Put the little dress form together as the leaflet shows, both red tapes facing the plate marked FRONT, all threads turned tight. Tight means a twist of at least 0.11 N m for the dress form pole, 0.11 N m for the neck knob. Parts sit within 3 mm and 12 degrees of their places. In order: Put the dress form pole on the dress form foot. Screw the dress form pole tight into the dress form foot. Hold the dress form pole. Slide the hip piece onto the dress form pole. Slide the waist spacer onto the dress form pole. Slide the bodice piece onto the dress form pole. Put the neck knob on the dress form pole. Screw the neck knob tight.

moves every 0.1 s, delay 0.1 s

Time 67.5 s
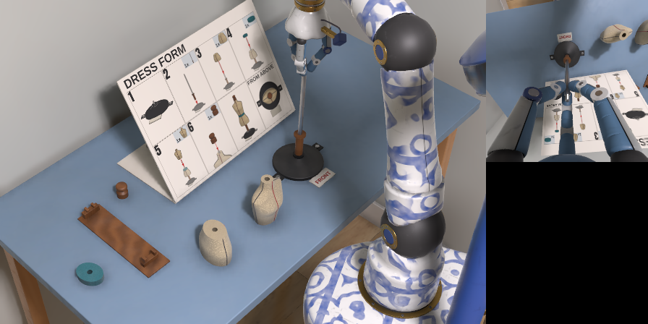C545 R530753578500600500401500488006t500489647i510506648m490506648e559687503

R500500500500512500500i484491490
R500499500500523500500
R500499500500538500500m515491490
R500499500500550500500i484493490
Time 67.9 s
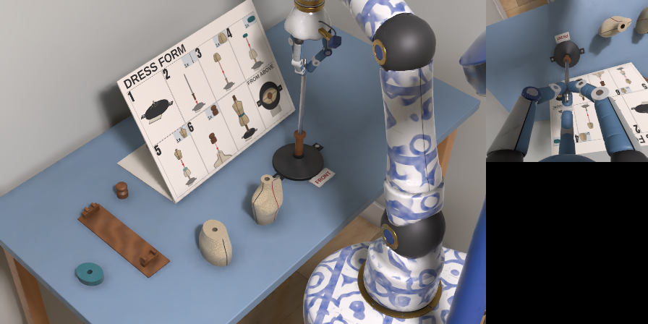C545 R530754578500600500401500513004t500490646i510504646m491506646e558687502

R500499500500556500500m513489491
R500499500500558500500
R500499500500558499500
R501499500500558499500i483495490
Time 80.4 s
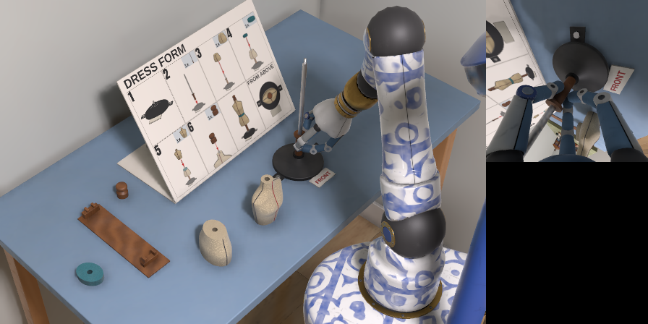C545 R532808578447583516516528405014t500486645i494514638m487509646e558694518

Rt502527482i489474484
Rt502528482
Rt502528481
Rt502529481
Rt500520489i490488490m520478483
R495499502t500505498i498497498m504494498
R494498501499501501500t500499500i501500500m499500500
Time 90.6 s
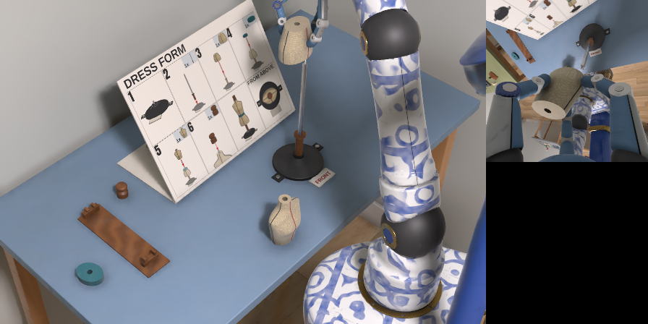C545 R529731578478594475597517481055t500463646i528517645m468518646e555693517

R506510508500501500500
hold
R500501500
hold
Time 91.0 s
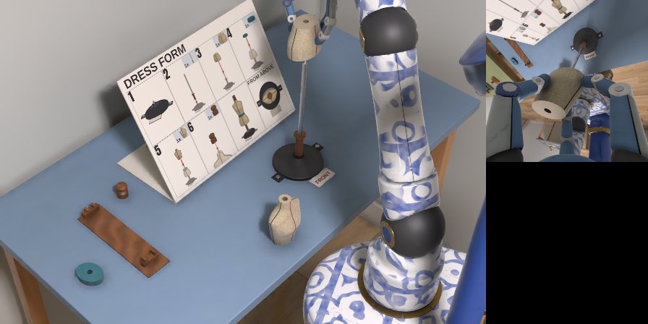C545 R533735582477594475596517478055t500463646i528517645m468518646e556695520

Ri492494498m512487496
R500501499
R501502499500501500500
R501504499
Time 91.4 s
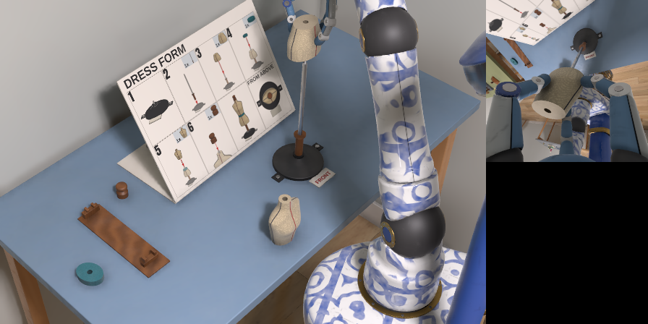C545 R533735582477594475596517478055t500463646i528516646m468518647e556695520

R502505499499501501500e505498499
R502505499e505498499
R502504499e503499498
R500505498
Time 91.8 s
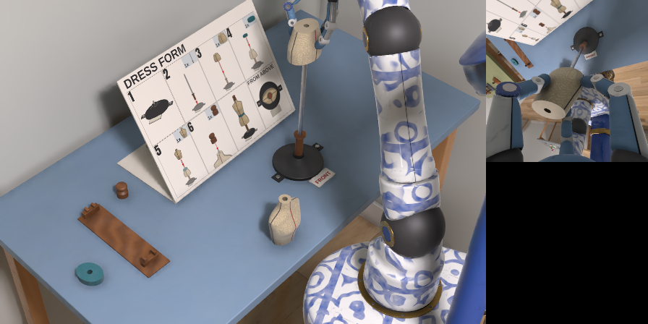C545 R533738582476594474595518476055t500462646i528516646m468518647e557694519

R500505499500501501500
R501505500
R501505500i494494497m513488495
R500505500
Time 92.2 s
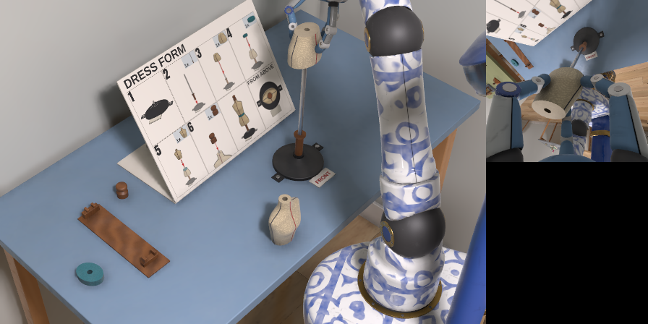C545 R533740582475593474595518475055t500462646i528516646m468518647e558694518

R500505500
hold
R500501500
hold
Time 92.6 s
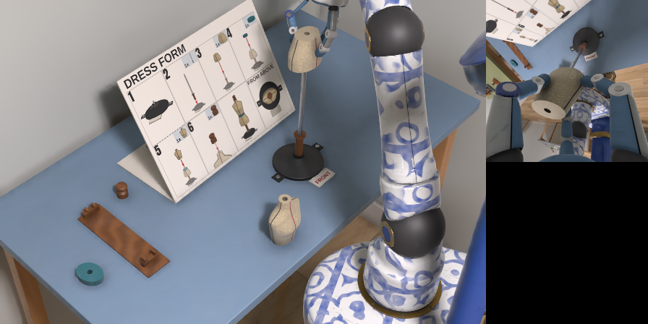C545 R533742582475593474595518475055t500462646i528516645m468518646e558694518

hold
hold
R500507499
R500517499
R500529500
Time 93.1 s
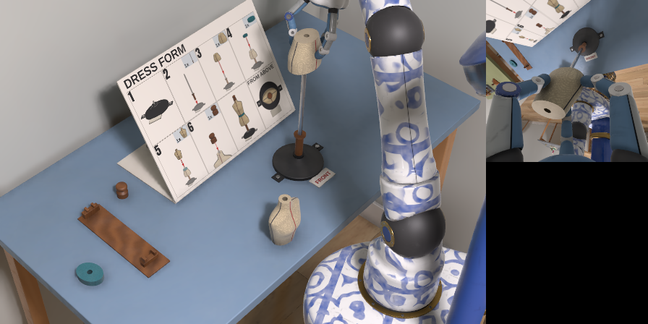C545 R533744581475593474595518475055t500462646i528516645m468518646e558694518

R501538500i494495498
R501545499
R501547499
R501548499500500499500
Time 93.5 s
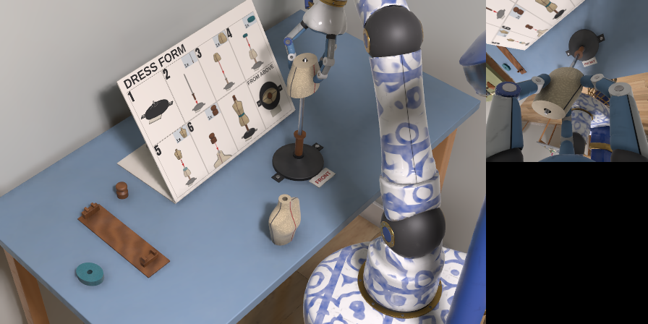C545 R533763581475593474595519475055t500462646i528516645m468518646e557694518

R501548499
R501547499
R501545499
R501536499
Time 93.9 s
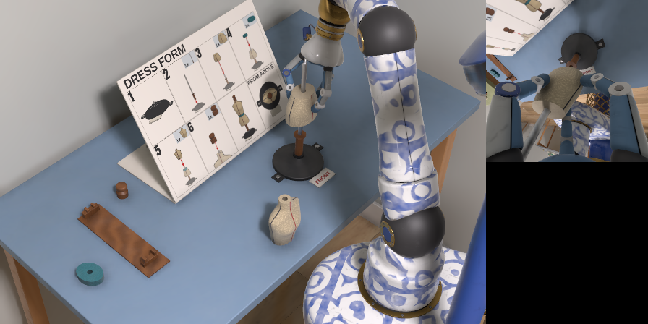C545 R534781582476593474595518475055t500462646i529515645m469517646e555696521

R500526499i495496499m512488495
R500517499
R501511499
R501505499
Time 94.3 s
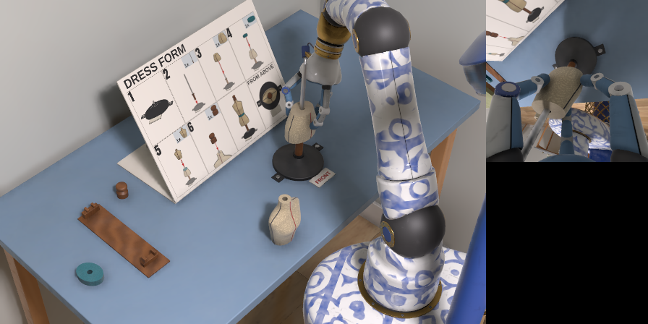C545 R534791582476593474595518475055t500461646i529515646m469517646e554698525

hold
R500500499
hold
R500499500500500500500
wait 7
Ri494498498m512490495
Rt500506499i497499499m505494498
R501500499t500499500i500499500m500499500
R501500499500499500500i501500500m499500500
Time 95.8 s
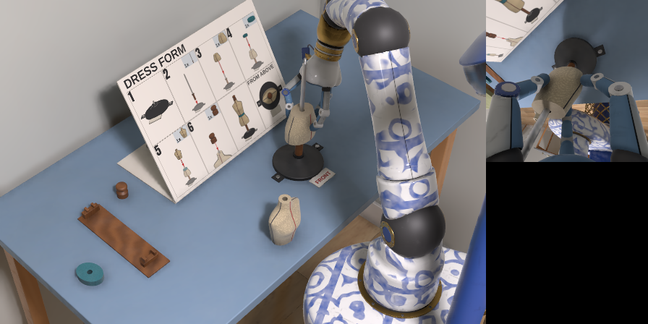C545 R534792582475594475595518475056t500461646i529515646m469518646e554699525

Rt500499500i502501500m498501500
Rt500499500i502502500m498501500
Rt500498500i503502500m497502500
Rt500491500i510507501m492505500
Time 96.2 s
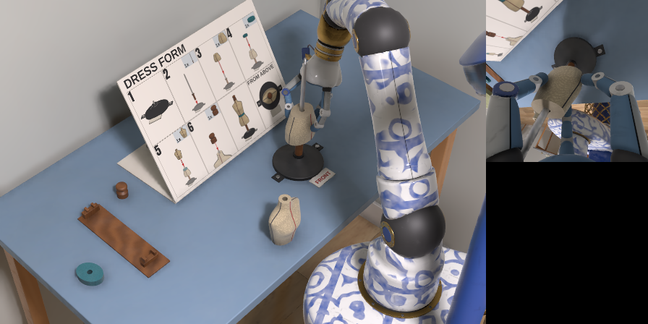C545 R534792582476594474595518476060t500458647i531516646m467519646e554699525

Rt500488500i511508501m491506501
Rt500493500
R500500500t500500499m496502500
Rt500503500i502502500
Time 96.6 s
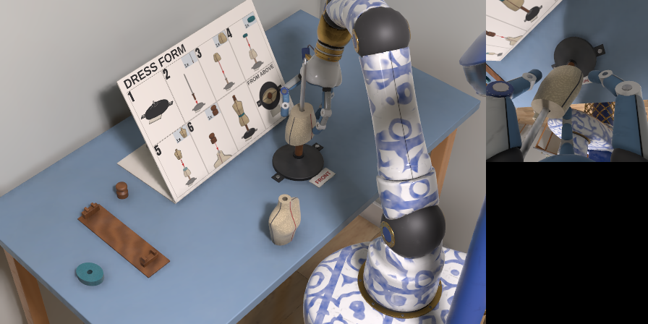C545 R534792581476594474595518476082t500448647i541523647m459524647e554699525

Rt500502500
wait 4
R502496502
R505490505
R508484509
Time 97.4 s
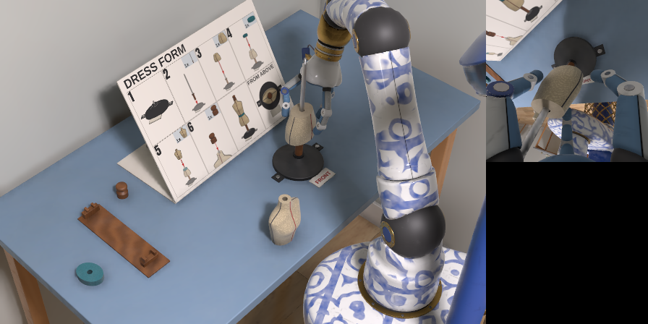C545 R534791582476594474595518476083t500450646i543525647m457525647e554699525

R510480512
R511475513500499500500
R511469513500498500500
R504462509502494501500
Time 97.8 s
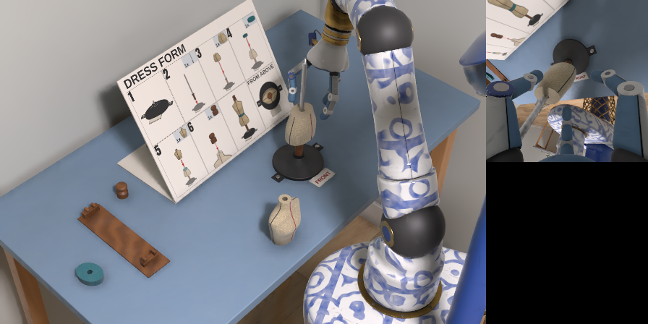C545 R539782587476594474596518477083t500450646i543525647m457525647e556699526

R495456501504488503500
R481455489506481504500
R469459479507475505500
R459467471508470505500
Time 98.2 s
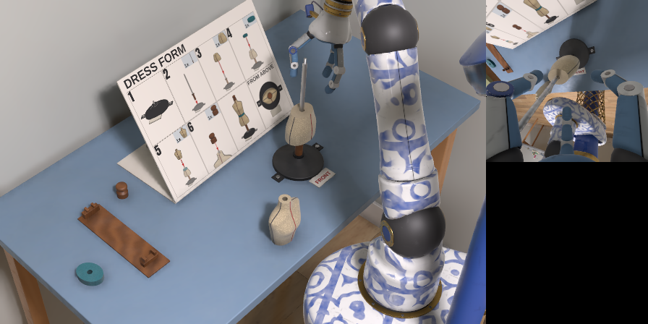C545 R535764585477595476597523498083t500450646i543525647m457525647e556695519

R456475466509468505500
R454482463509468506500
R453487462508468506500
R452492462508468505500
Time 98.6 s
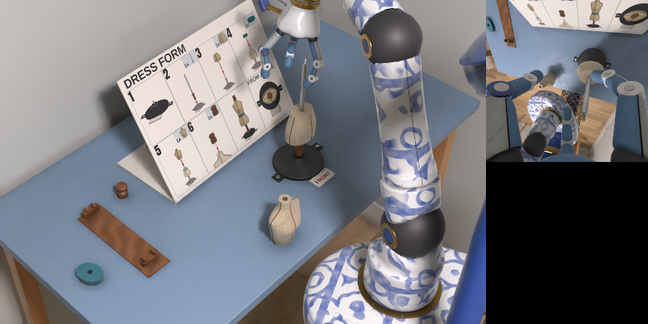C545 R518755573481596479588526540083t500450646i543525647m457525647e555690510

R452495461508468504500
R452499460508467504500
R452502461507468504500
R452506461506467504500
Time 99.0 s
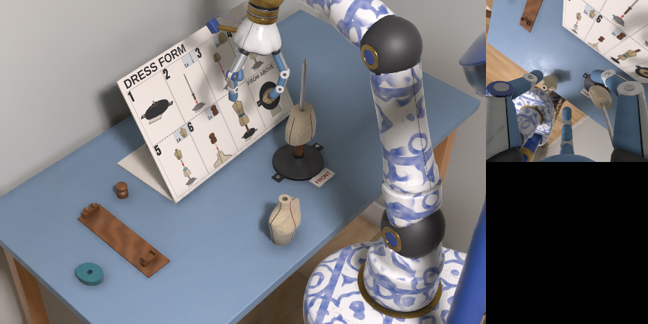C545 R498752558485597483558523578083t500450646i543525647m457525647e553688502

R453508461506467504500
R454511461507468503500
R454513461506468503500
R454516462506467503500
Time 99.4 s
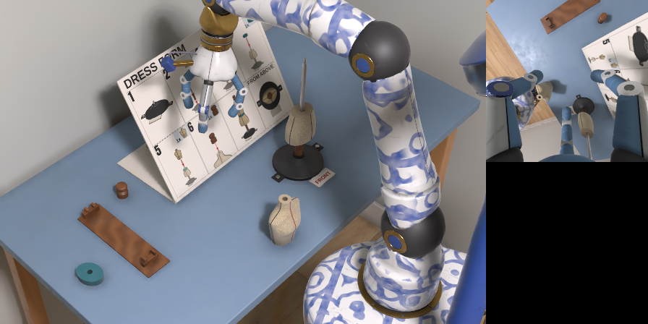C545 R478756542488598487514515598083t500450646i543525647m457525647e547689500

R455518463506467502500
R457520462505467502500
R457523463505467502500
R457526464505467502500e468518505
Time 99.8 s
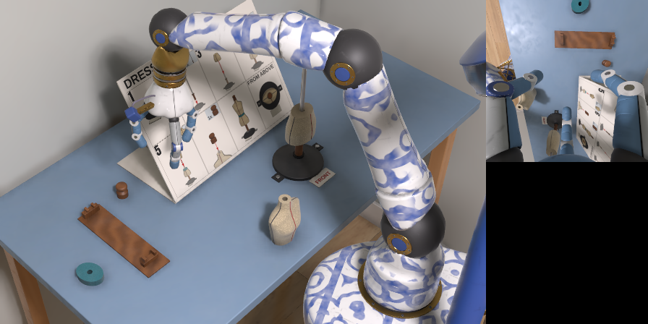C545 R456765525492599491459505591083t500450646i543525647m457525647e533695501

R458528464504467501500
R459530465504467501500
R461533466504466501500
R463537468504466500500
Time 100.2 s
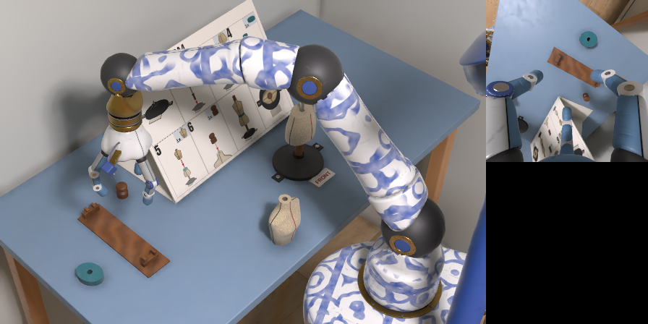C545 R440775512496600494425501566083t500450646i543525647m457525647e521702502

R465540470504467500500
R467544472503469500500
R471547475502472499500
R477547481502478499500
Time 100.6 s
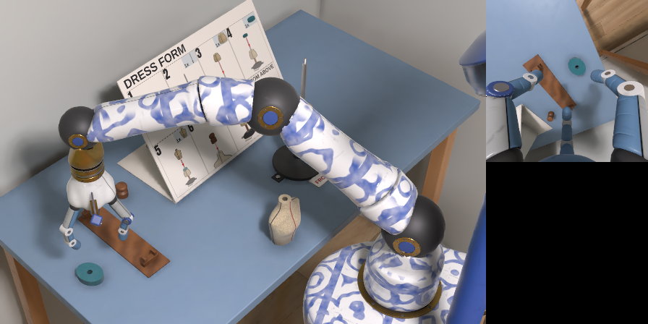C545 R424792500499600498403500524083t500450646i543525647m457525647e505717499

R483545486501486500500
R491536492501493501500
R496526497
R499515499500499501500
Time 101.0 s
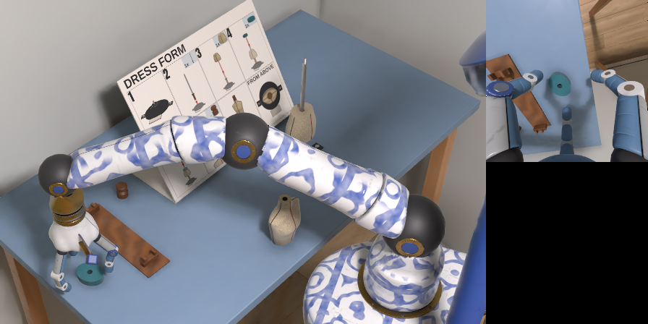C545 R416810493501600500400501501083t500450646i543525647m457525647e495731495

hold
hold
hold
R500500501
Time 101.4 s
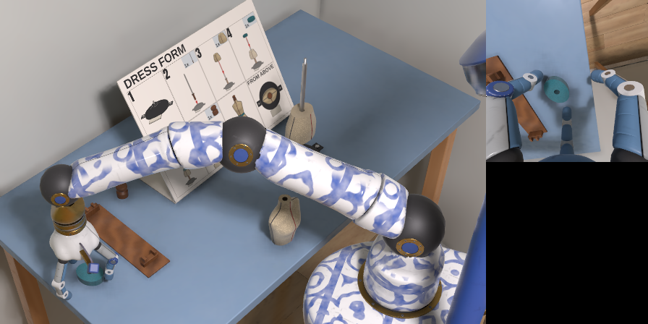C545 R416814493500600500400500500083t500450646i543525647m457525647e495733496

R499504504500502500500
R498509506500503500500
R498512504
R499512501
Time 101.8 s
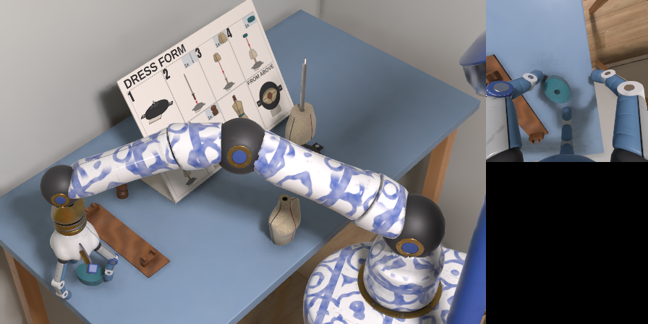C545 R415817495500600500400500502083t500450646i543525647m457525647e494735496

R500508500
hold
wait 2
Rt500506500i495497500m505497500
Rt500511500i490495500m510495500
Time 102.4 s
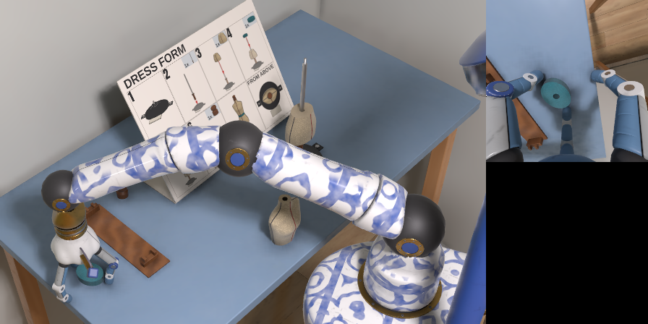C545 R415819495500600500400500502083t500450646i543525647m457525647e493736496

Rt500512500i490494500m510494500
Rt500502500i497498500m503498500
Rt500504499i495497498m506496498
Rt500505499i494496498m508494498
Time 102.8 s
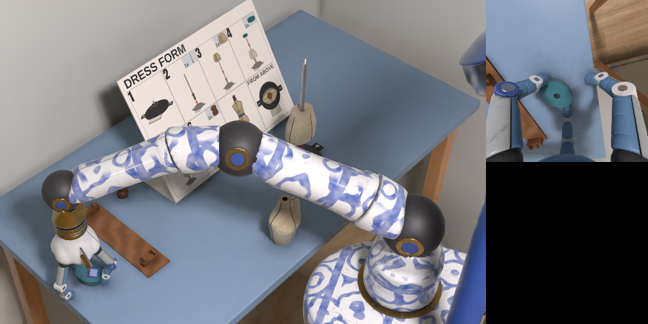C545 R415819495500600500400500502066t500459647i534520647m464522647e493736496

R500495500m507494498
R500488500t500509498i494497499m507493498
R504478503501501500500m507492498
R510469509500503500500
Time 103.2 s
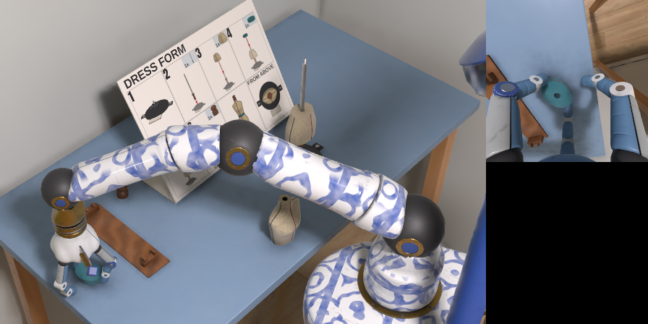C545 R415816495500600500400500502058t500460646i527516645m467522646e495733496

R519462516500507500500
R528459523500513500500t500508499m506490498
R534458528500517499500
R537459531500520499500
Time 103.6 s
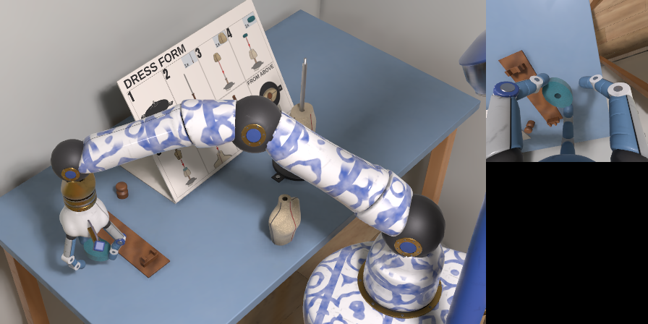C545 R425800502499600500401499516056t500460646i526515645m467522646e506717500

R538462532500521499500
R539464533500521499500e537468509
R540465534500522499500
R540466534500522499500m505489498
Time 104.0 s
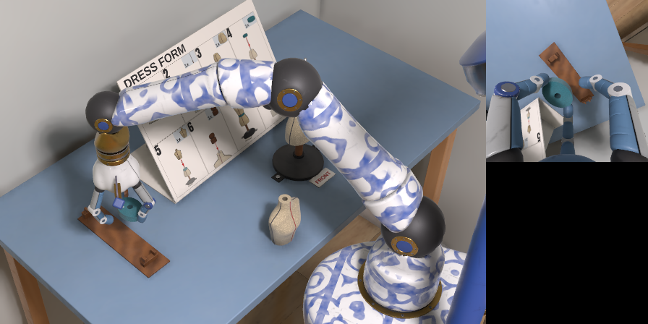C545 R439786513499600500409499541056t500460647i526515644m467522646e517706502

R540467534500521499500
R541467534500521499500
R542468535500522499500
R541469535500522499500
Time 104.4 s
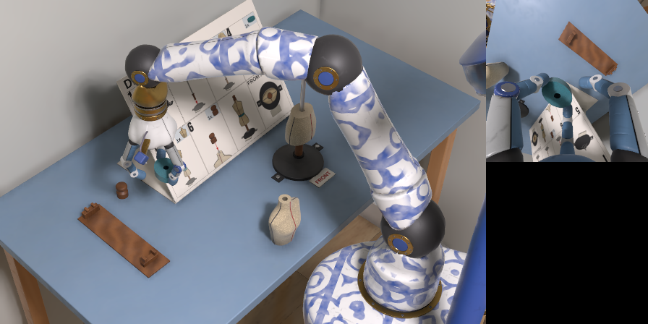C545 R459771528499600500428499570057t500460647i526515644m466521646e536694501

R541470535500521499500
R541471535500521499500
R542471536500522499500
R542472536500521499500
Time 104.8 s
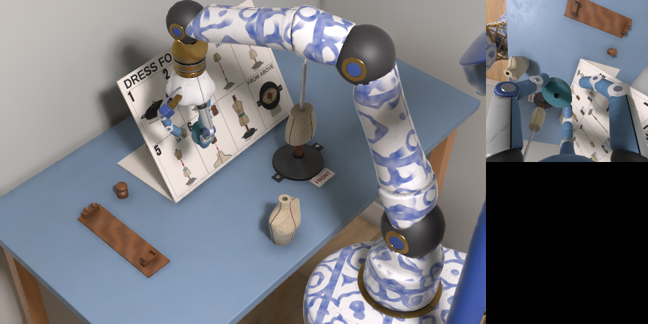C545 R475760541499600500450500587057t500460647i526515644m466521646e544690500

R543473537500521499500
R543474536500521499500
R543475536501521499500
R544476536501521499500
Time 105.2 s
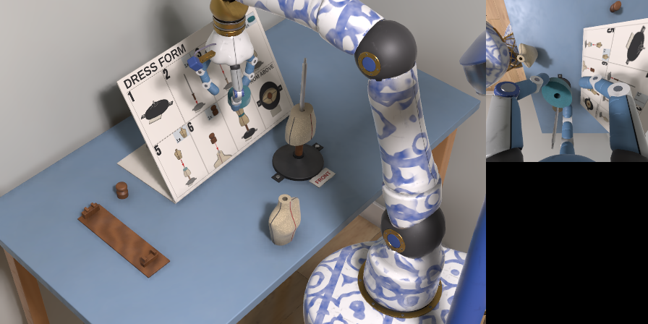C545 R495747557500600500483500599057t500460647i526515644m466521646e552687500

R544478537500521500500
R544481538500520500500
R542486536500516499500
R539492533501511499500
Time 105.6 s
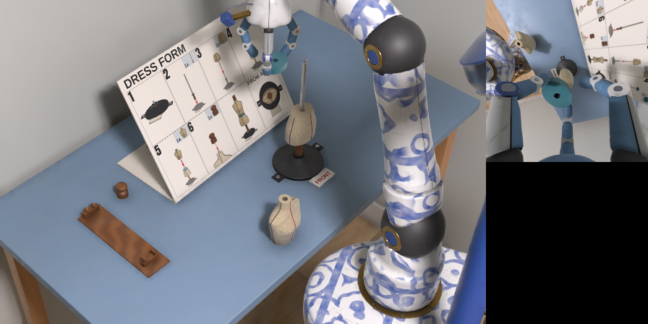C545 R514738572499600500513500599057t500460647i526515644m466521646e555688504

R530501525501506499500
R519508515
R508509506500501500500
R502505502
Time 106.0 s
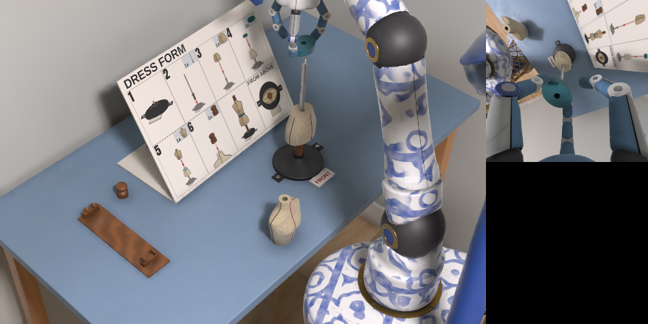C545 R526739581500600500520500598057t500460647i526515644m466521646e556689507

hold
hold
hold
R500501500
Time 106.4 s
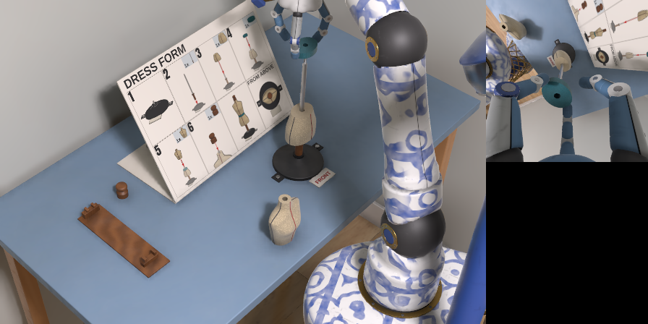C545 R526740581500600500521500598057t500460647i526515644m466521646e556689507

R501503500500501500500
R501505500499502500500
R501505501499502500500
R501505501499502500500
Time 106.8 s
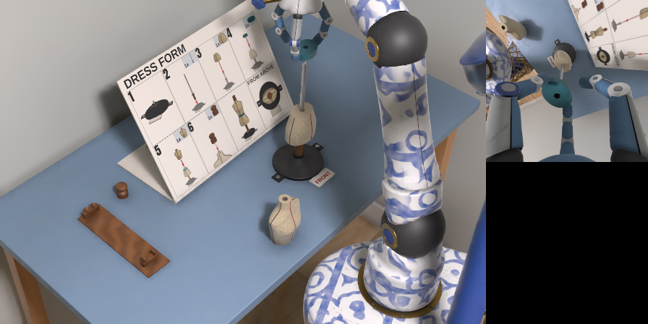C545 R526742581500600499523501597057t500460647i526515644m466521646e556689507

R501505500499502500500
R500505500
R500506500500501500500
R500506500
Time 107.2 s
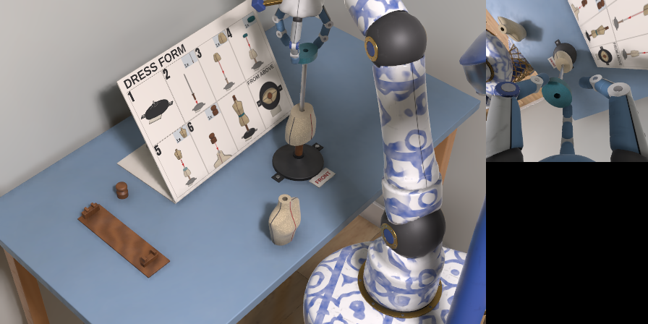C545 R526744581499600498525502597057t500460647i526515644m466521646e556689508

R501505500
R500505500
R500505500
R500504500
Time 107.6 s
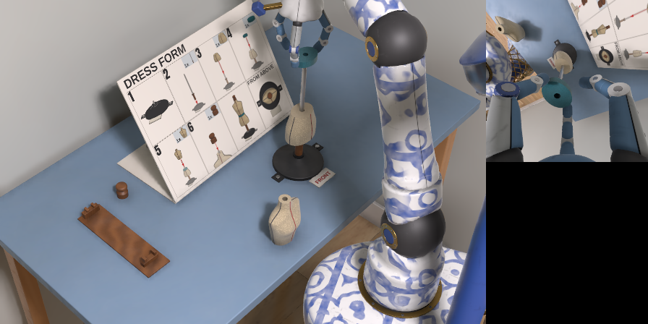C545 R526746581499600499525501597057t500460647i526515644m466521646e556689507

hold
hold
hold
R500507499
R500514499499501499500
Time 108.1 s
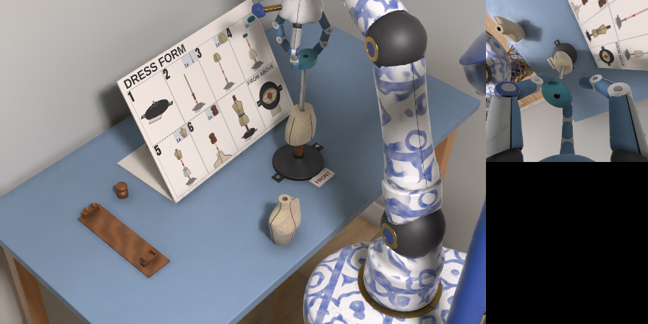C545 R526747581500600499525501597057t500460647i526515644m466521646e556689507

R499518500496501497500
R499519501493500494500
R499519501492499492500
R499518501492499490500
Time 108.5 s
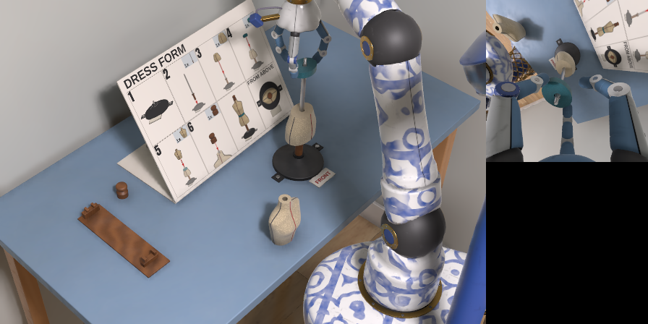C545 R526754581504600493526506596057t500460647i526515644m466521646e554691511

R499518501491500490500
R499519500491500490500e487517524
R499519500491500490500
R499518500491500491500
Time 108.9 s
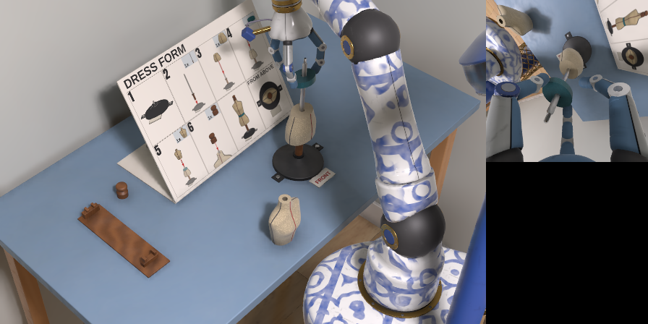C545 R526762581519596479527516595057t500461647i526515644m466521646e547699522

R500519500493500494500
R500521500497500497500
R501523499501500501500
R501525499504500504500
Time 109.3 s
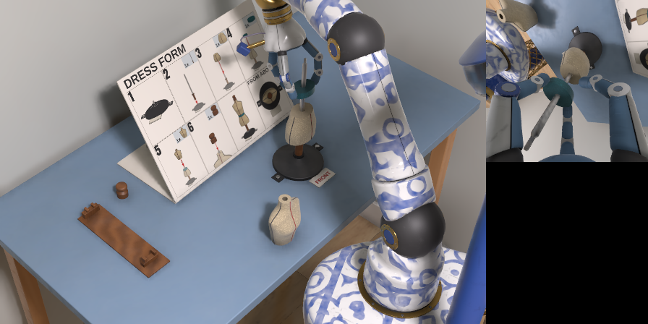C545 R526771581526592471528521594057t500461647i526515644m466521646e544703527

R501522499504500504500
R500516499
R500512500
R500510499
